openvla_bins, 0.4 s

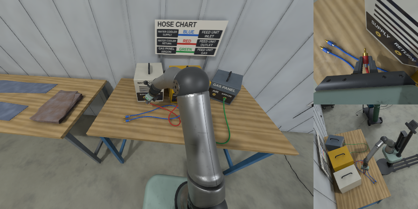R -67 -23 831, -33 46 82, 61 -57 56, 17. Camera 1516, 0 -70 -71

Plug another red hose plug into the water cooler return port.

140 127 131 128 168 171 1
